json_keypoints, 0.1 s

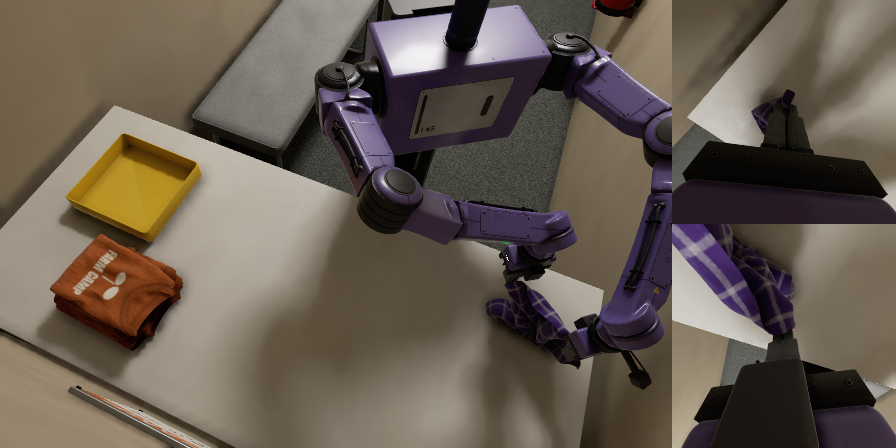R 426 87 131, 0 0 -100, -4 -100 0, 2. L 620 141 140, 0 0 -100, 4 -100 0, 6. Base. Camera 737 -414 1093, -47 12 -87, 21 98 2
{"right": {"points": [426.3, 86.8, 251.3, 426.6, 97.8, 131.3, 425.7, 75.4, 131.3]}, "left": {"points": [619.1, 141.0, 260.1, 620.2, 127.3, 140.2, 619.0, 153.7, 140.1]}, "base": [0.0, 0.0, 0.000]}

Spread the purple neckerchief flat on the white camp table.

{"right": {"points": [430.9, 54.7, 281.1, 428.2, 66.4, 161.1, 431.2, 42.7, 161.1]}, "left": {"points": [616.3, 129.4, 287.9, 618.2, 116.1, 168.0, 613.3, 142.2, 167.9]}}
